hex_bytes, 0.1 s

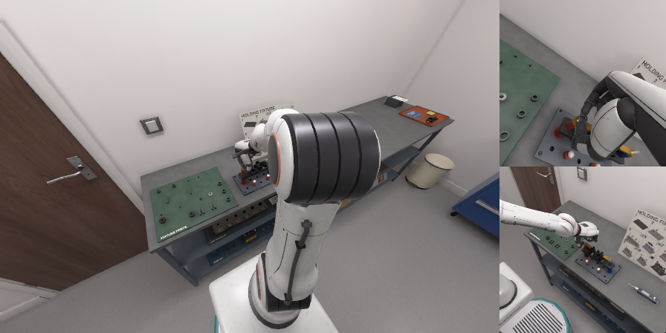R -33 601 610, -2 100 1, -45 -2 89, 7, tips 24 45 154, 26 84 156, 9 64 89, -14 60 80, -31 59 72. Base. Head -28 45. Camera 745, 0 70 71, 100 0 0

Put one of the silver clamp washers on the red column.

7FD7FB822800800800FFF800800800800800800800800800800800800800800800800800800800800
